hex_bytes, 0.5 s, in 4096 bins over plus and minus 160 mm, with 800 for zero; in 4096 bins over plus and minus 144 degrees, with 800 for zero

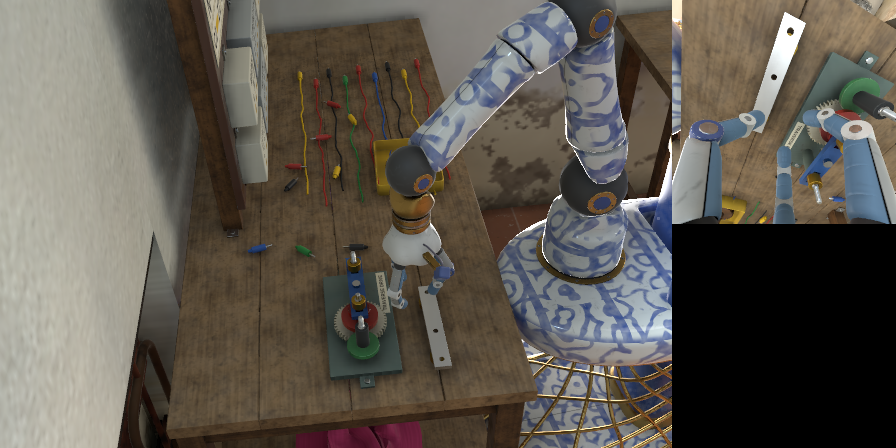R 51 945 874, -1 100 0, -100 -1 6, 51, tips 0 -33 146, 29 17 146, -29 17 146. Base. Camera 1037, -6 67 74, 100 8 0

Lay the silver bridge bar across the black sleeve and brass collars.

8F66B3A1D8017FF7B0A4A800800800800800800800800800800800800
